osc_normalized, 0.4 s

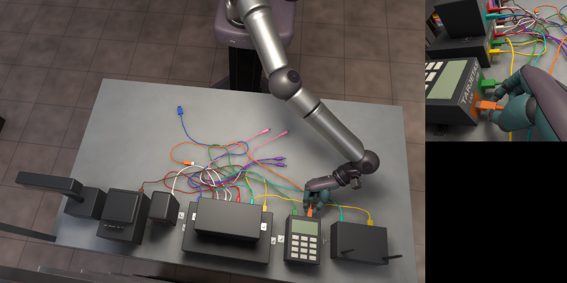R 675 312 838, 72 -8 -69, -15 -99 -4, 2, tips 15 36 125, 17 60 126, 7 46 63, -10 43 55, -22 42 51. Base. Camera 942 97 1950, -38 -13 -91, -17 98 -7

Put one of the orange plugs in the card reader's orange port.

[0.036, 0.003, -0.002, 0.048, 0.005, 0.000, 1.00, 0.012, 0.084, -0.053, 0.017, -0.074, -0.052, 0.000, 0.000, 0.000, 0.000, 0.000, 0.000, 0.000, 0.000, 0.000, 0.000, 0.000, 0.000]
